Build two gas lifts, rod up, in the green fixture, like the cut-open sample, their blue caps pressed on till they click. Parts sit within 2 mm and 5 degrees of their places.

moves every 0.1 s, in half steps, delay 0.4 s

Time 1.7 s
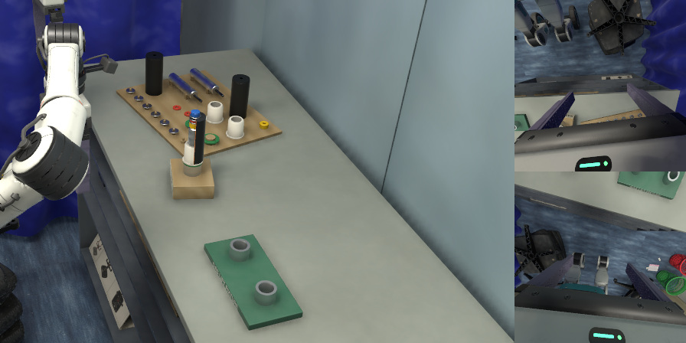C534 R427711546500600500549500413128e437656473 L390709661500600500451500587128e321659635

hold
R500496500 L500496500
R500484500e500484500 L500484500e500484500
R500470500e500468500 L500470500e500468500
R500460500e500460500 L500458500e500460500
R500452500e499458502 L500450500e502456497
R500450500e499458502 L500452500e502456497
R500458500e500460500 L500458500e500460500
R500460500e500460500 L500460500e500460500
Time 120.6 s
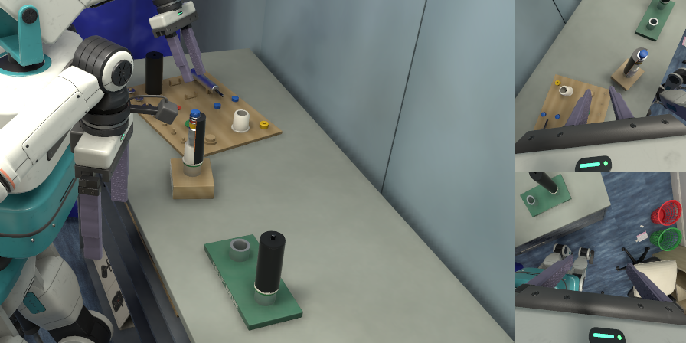C534 R457682471500600500489500401128e415647419 L472722678539589475447500415043e376690677

L461596567503510503500e503512500
L476616545503506503500e505528497
L489622527e504528495
L494612513e504526495
L497594507e504524495
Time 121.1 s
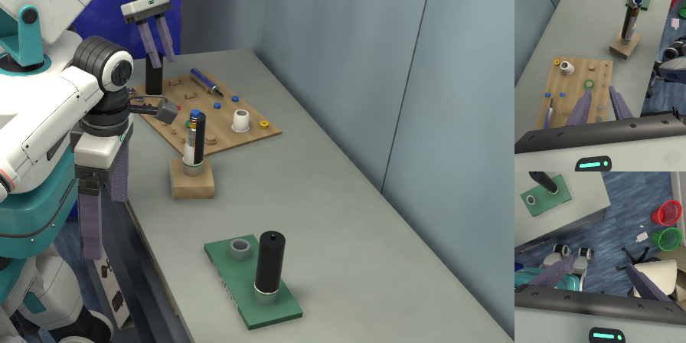C534 R457681471500600500489500401128e415647419 L453733702536588470435500424043e374692675

L499568504e505520497
L499542502
L500522500
L500510500502500501500
hold
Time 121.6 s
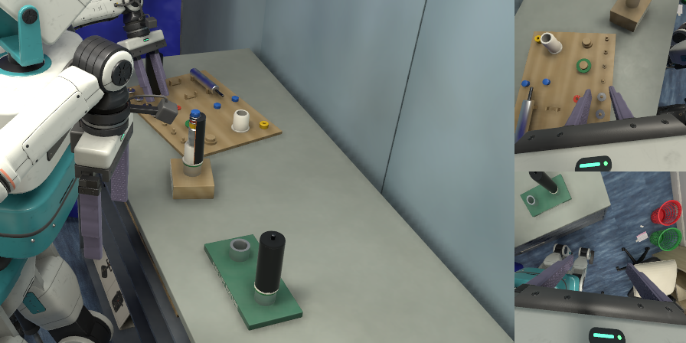C534 R457681471500600500489500401128e415647419 L450761708534589469434500425043e375698674

hold
L500510500
L500520500
L500520500
L500514500
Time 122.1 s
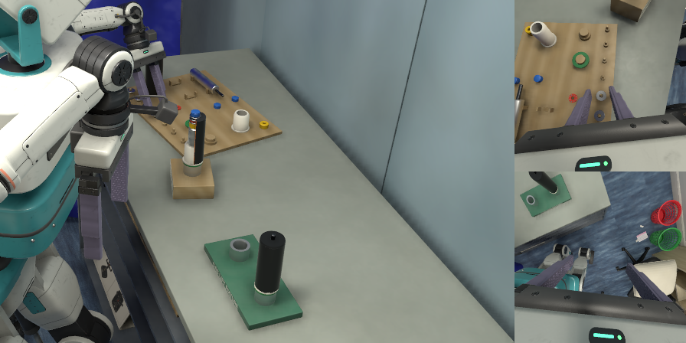C534 R457681471500600500489500401128e415647419 L450767708534589470434500425043e375700674

L502508501
hold
L500500500
L498500499500500500475
hold
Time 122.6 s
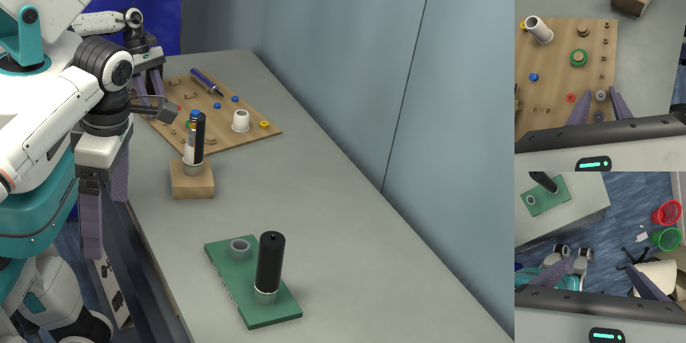C534 R457681471500600500489500401128e415647419 L450771708534589470434500425043e376701674

L500500500
hold
hold
hold
hold
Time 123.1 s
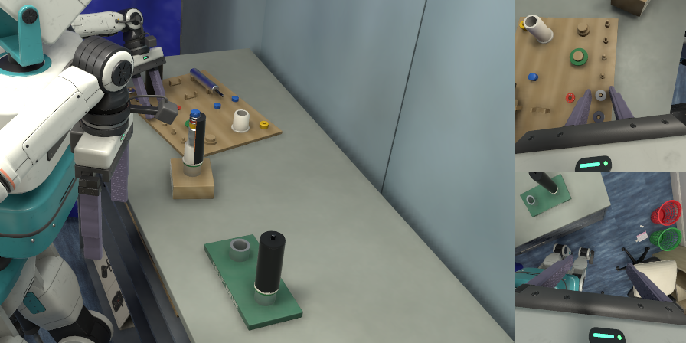C534 R457681471500600500489500401128e415647419 L450772708534589470434500425043e376701674

L500500500500500500492
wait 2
L500490500
L500476500
L500462500
L501448498500496500500e493492499
L504424495500492500500e488488498
L505400494500490500500e487478500
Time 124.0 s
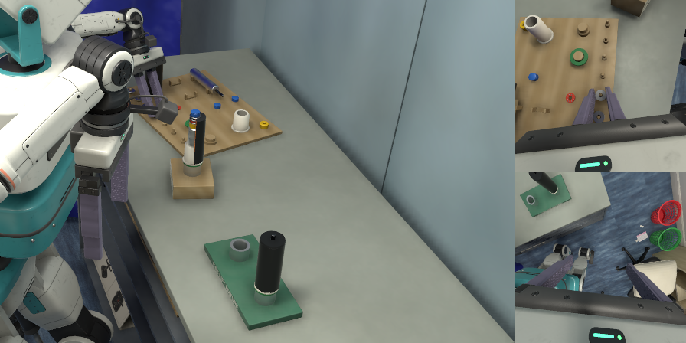C534 R457681471500600500489500401128e415647419 L450771708534589470434500425025e376701674

L508388483498488499500
L517386470497488500500
L532396448497486500500e492478501
L547416430498484499500e499490502
L561446415498482499500e503496503
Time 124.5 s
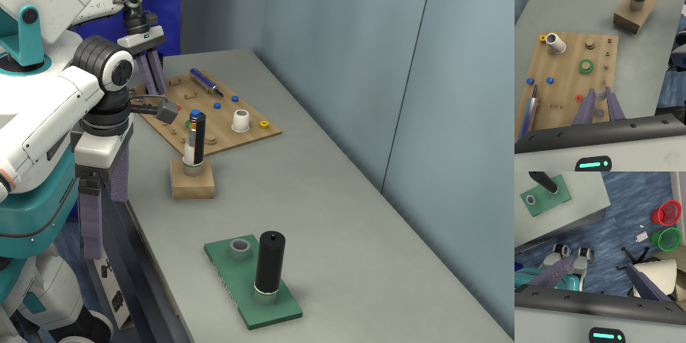C534 R457681471500600500489500401128e415646419 L451749707536589473439501421025e372695673

L571472406498480499500e512496507
L581486403498480499500e524494515
L584494406498480499500e539488521
L586498407498480499500e551484526
L587498408498478499500e566478530
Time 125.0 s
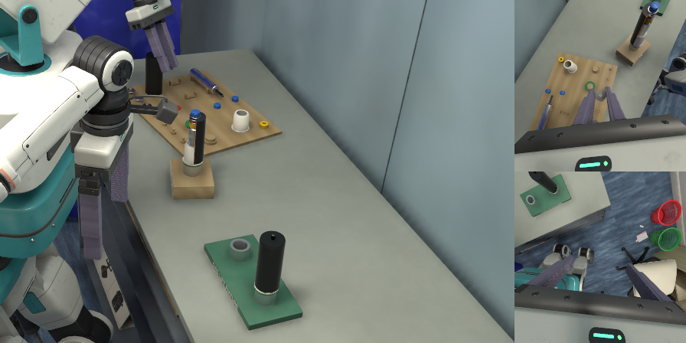C534 R457681471500600500489500401128e415647419 L463727689540589479452501412025e372691674

L586496407498478499500e583472531
L583496407498478499500e597470527
L580496405498476499500e609470521
L575498401498476499500
L567498395498478499500
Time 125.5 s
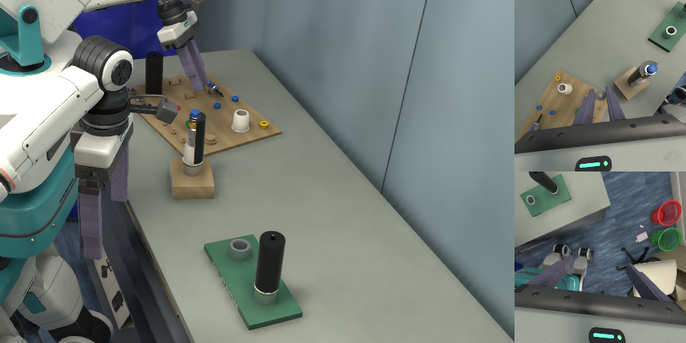C534 R457682471500600500489500401128e415647419 L486725663543590488471501404025e389685682

L560496391498478499500
L549496388498478499500
L539496385498478499500
L532494382498478499500
L526496379498480499500e628468421
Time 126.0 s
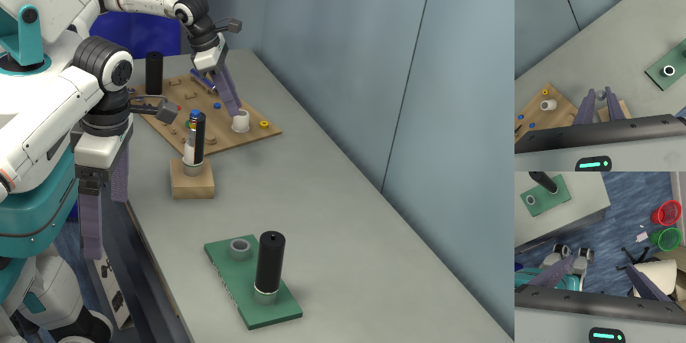C534 R457682471500600500489500401128e415647419 L505725638544590496490501401025e416678685

L521496378498482499500e617470410
L516494376500482500500e608470395
L511496375500484500500
L508496375498486499500
L508496375497486500500
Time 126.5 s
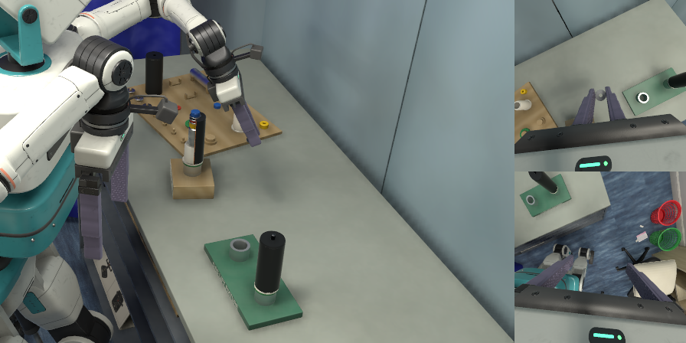C534 R457682471500600500489500401128e415647419 L516723606545589505511500401025e454669670

L513496376498488499500
L518496376498492499500
L521498378
L523502390498500499500e511496391
L524508406
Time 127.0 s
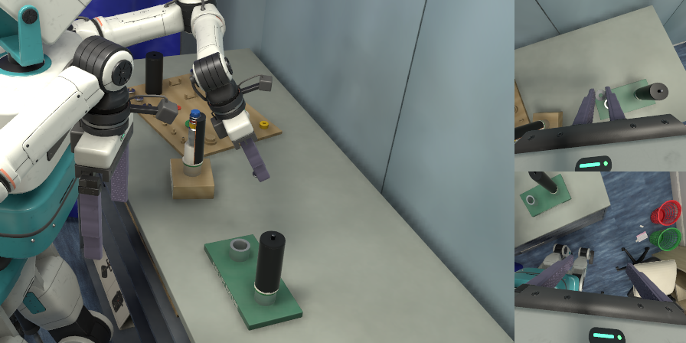C534 R457681471500600500489500401128e415647419 L520722568543589513528501404025e482663630

L520514437
L515522466
L509524486
L503522497
L500514500
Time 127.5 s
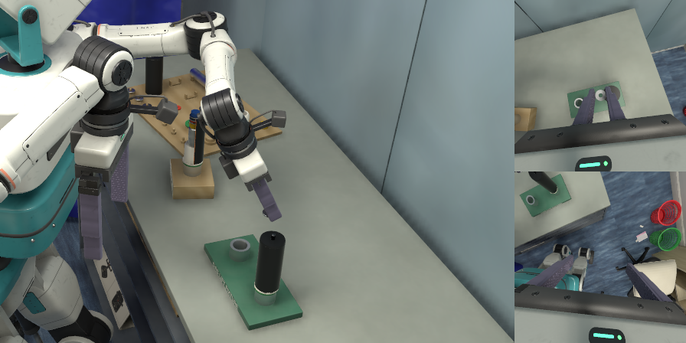C534 R457681471500600500489500401128e415647419 L525723538543589515531501405025e485664602

hold
hold
hold
L500502503
L502504504
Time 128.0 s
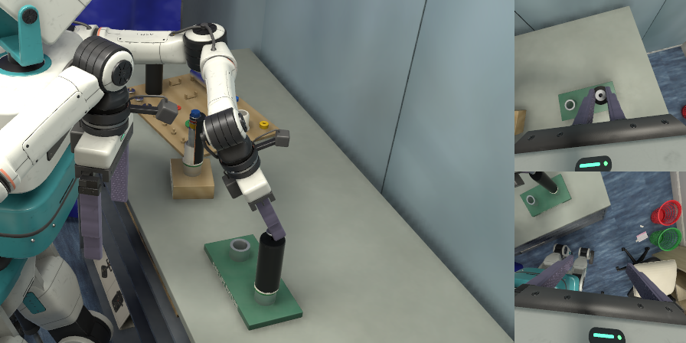C534 R457681471500600500489500401128e415647419 L527728535543589514531500405025e485666600

L502510501
L500514500
L500514500
L500512500
L500508500
hold
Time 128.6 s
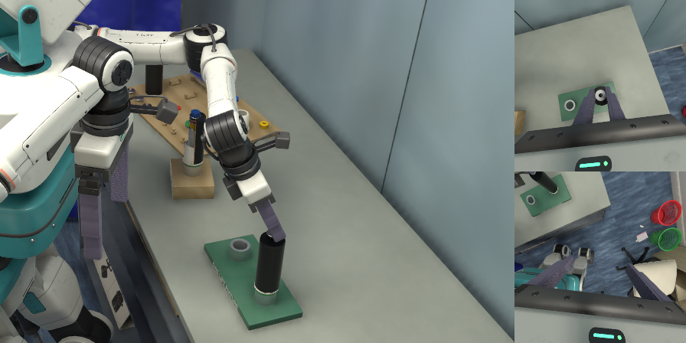C534 R457681471500600500489500401128e415647419 L527730536543589514530500405025e485667601

hold
L500504500502500501515
hold
hold
hold
hold
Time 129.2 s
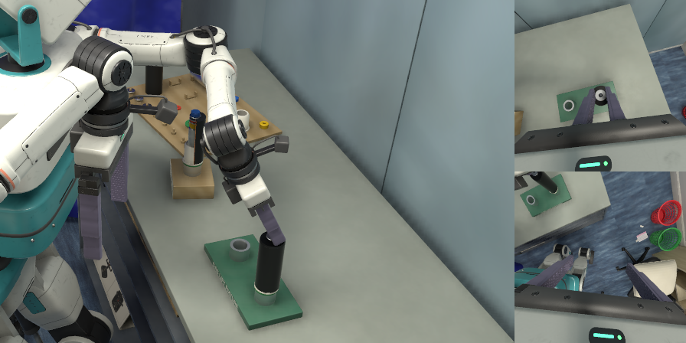C534 R457681471500600500489500401128e415647419 L527731536544589514530500405025e486668601

L500504500
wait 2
L488490496
L474476494
L469468500
L471470517
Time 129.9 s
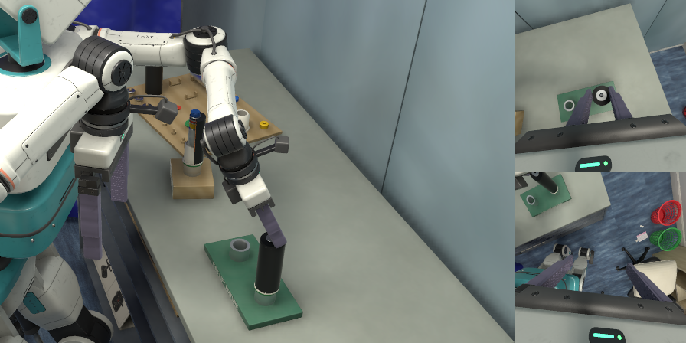C534 R457681471500600500489500401128e415647419 L527731536543589514531500405040e485668600

L477482554500498500500
L484494587
L488504614
L489508628502498501500
L491512632502496501500
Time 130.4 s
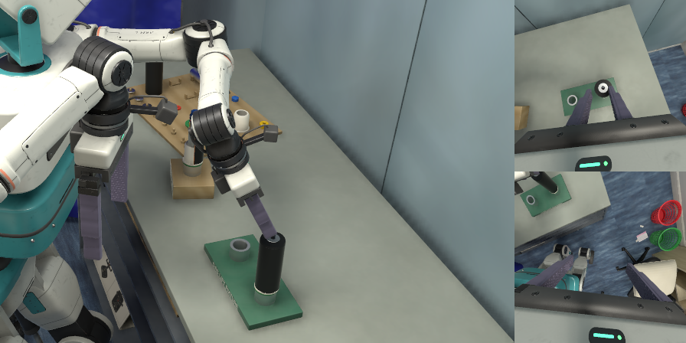C534 R457681471500600500489500401128e415647419 L520725538544589514530500405040e485664606

L491514632e457508622
L491516632502498501500e445510618
L491514632502496501497e433514618
L491516632e421516611
L492516630502496501500
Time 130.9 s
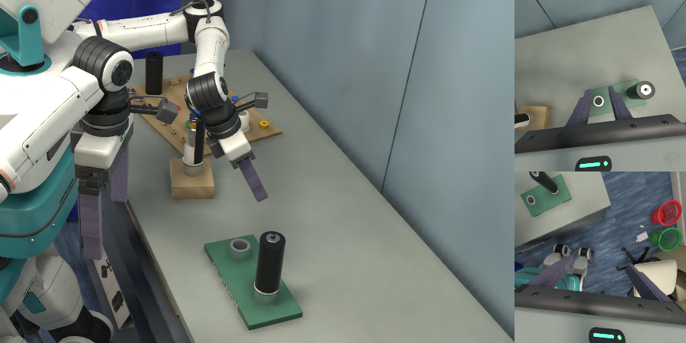C534 R457681471500600500489500401128e415647419 L517726571543589514532500405040e478666640

L491518629
L491518629500496500500
L491518632
L491518632503496500500
L489518630
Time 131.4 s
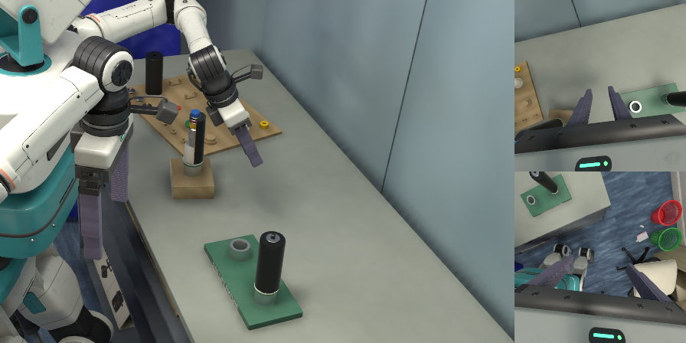C534 R457681471500600500489500401128e415647419 L515731608543589515535500406037e455671670

L491518629500496500500
L492520630500496500500
L492520630
L491522629503498500500e431510506
Re503502500 L491522629503496500500e446514503
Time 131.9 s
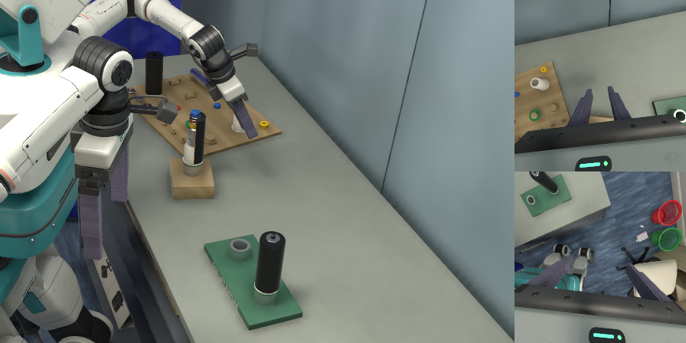C534 R457681471500600500489500401128e415647419 L512735640542589517537500407037e430676682

L491524629500496500500
L490524626
L489528628502498501500
L492528627503498500500
L490532626501498498500
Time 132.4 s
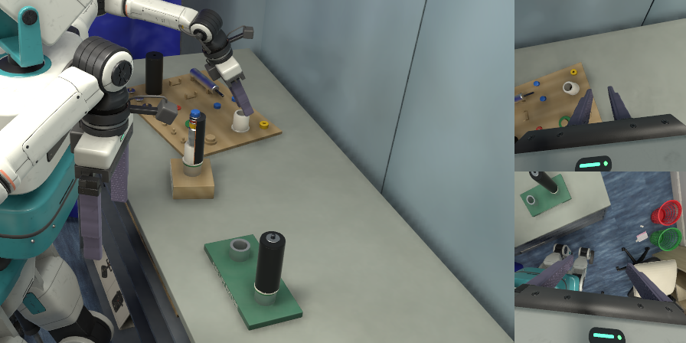C534 R457681471500600500489500401128e415647419 L510742680542589518540500408037e407680685

L490534626
L491540622
L492546615502498501500
L494548596
L498546573
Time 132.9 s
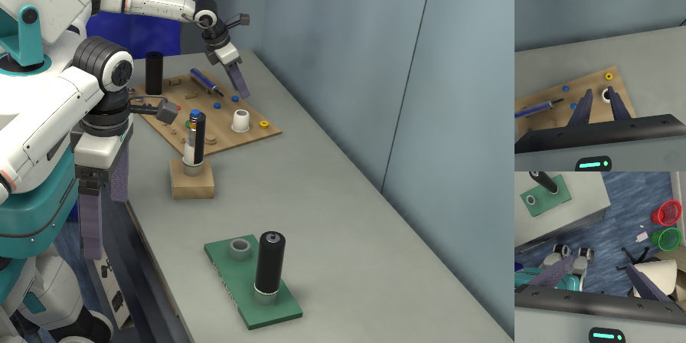C534 R457681471500600500489500401128e415647419 L507750716541589518541499409037e408679685

L500540541503500500500
L503534513
L502522501
L501512498
hold
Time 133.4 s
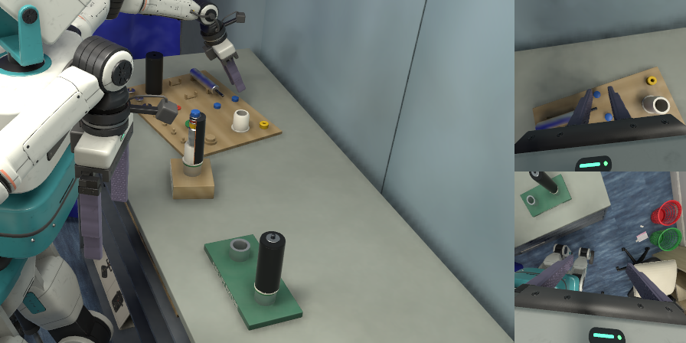C534 R457681471500600500489500401128e415647419 L505762741541589518542499409037e421679684

hold
hold
L501514498
L500526497
L498526499
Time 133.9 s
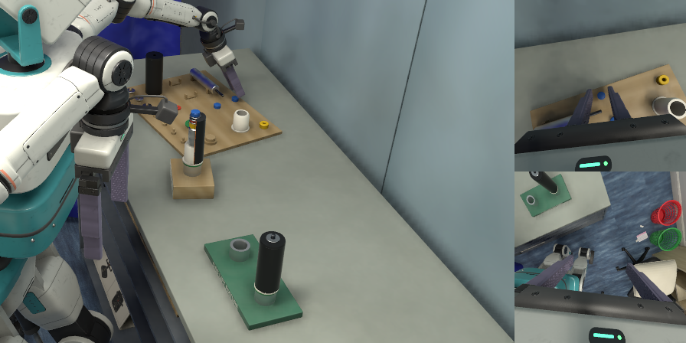C534 R457681471500600500489500401128e415647419 L505767743541589519542500409037e425680684

L500518500
hold
hold
L500500500
L500500500500500500463
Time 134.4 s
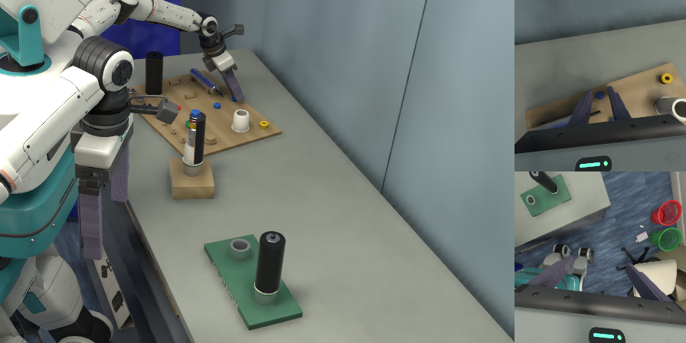C534 R457681471500600500489500401128e415647419 L505771743541589519542500409037e426681683

hold
hold
hold
hold
hold
hold
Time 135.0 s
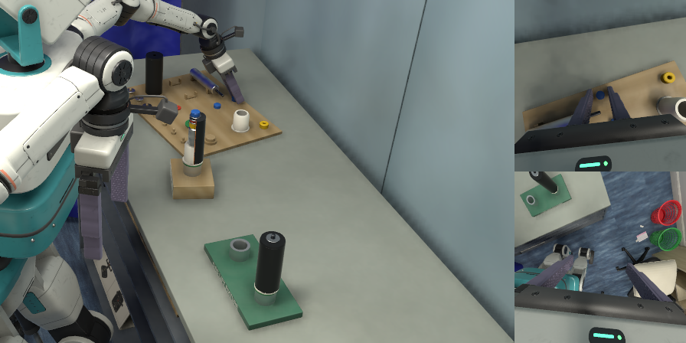C534 R457681471500600500489500401128e415647419 L505772743541589519542500409020e427682683

hold
L501484493
L502466481
L504454454500502500500
L508446427
L510444405e437504505
Re494496501 L511446391497502500500e446510503
L514450385
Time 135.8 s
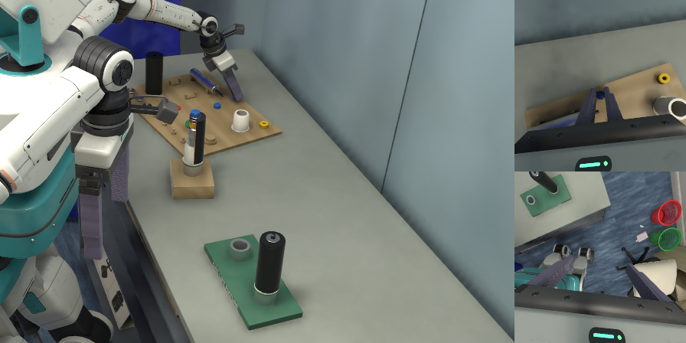C534 R457681471500600500489500401128e415647419 L505767739541589519542500409019e420680684

L513456379499502502500
L511464375499504502500
L514466375
L514470375499504502500
L514472372499504502500
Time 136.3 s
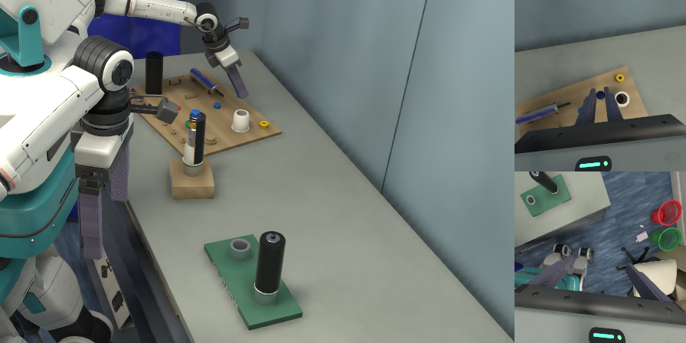C534 R457681472500600500489500401128e414646419 L509752711542589519541500409019e407680685

L514472372
L514472375499504502500
L514474375
L514476375498504499500
Re500500500 L514476372e585484481
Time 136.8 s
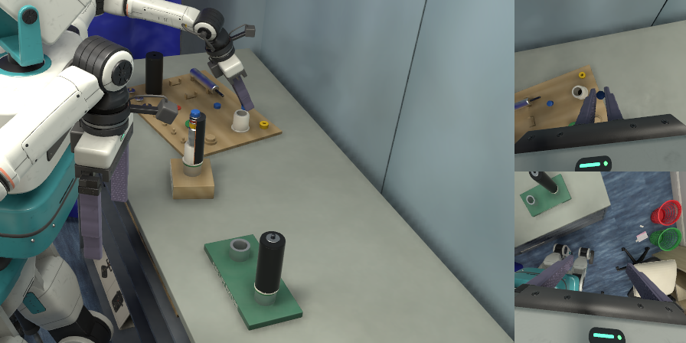C534 R457681471500600500489500401128e414646419 L512743676542589518538501408019e413679685

L514476372499502502500e597478473
L514474375499504502500e602476459
L512480374e603476449
L514478375e602470438
L514478375498502499500e598470427
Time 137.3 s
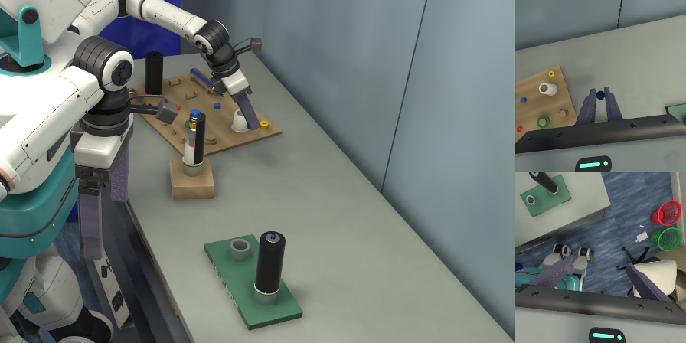C534 R457681471500600500489500401128e414646419 L516735641543589517536500407019e435675681

L514478372500504500500e594472416
L514480372500504500500
L514482372
L514482372497504500500
L512482374
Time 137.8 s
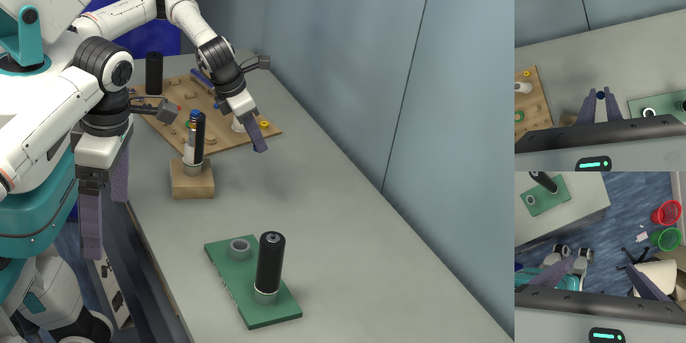C534 R457682471500600500489500401128e414646419 L519729610543589516534500406019e458669667

L512482374e545482384
L514486372e534482378
L514488372
L510494382
L511498398
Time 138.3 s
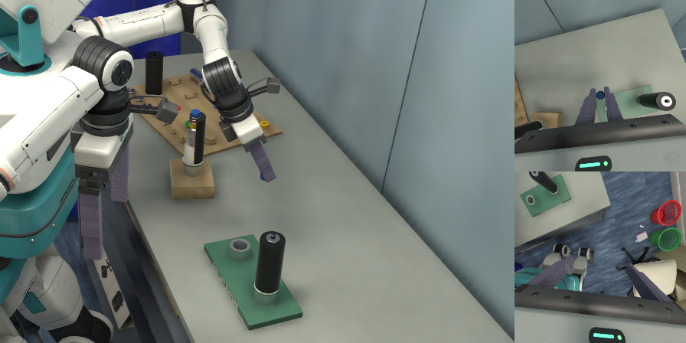C534 R457681471500600500489500401128e414646419 L523724571542589515532501405019e481662631

L510510428
L506520458
L504524483498502499500
L503522497
L502514501500502500500
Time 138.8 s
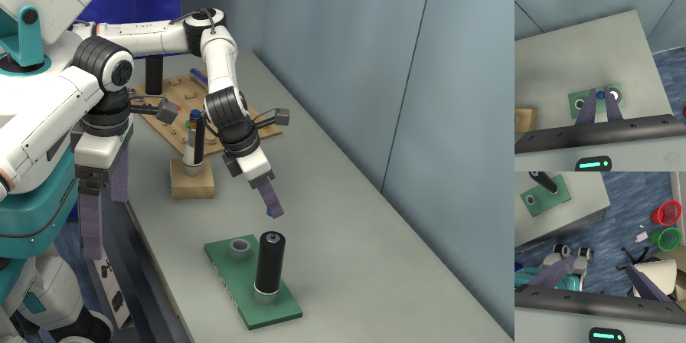C534 R457681471500600500489500401128e414646419 L526721541542589515532501405019e485661605

hold
hold
L500502500
L502506501
L502510501
